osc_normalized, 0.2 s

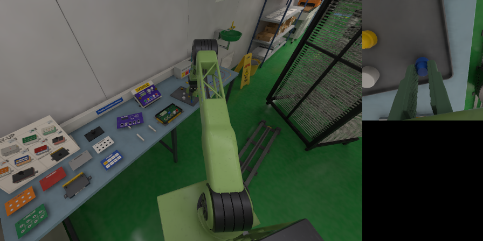R 985 -248 24, 0 0 -100, -80 -61 0, 17. Base. Camera 16 171 934, 63 -20 -75, -30 -95 0

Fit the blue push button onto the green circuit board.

[-0.034, 0.070, 0.158, 0.000, 0.000, 0.000, 0.78, 0.000, 0.000, 0.000]
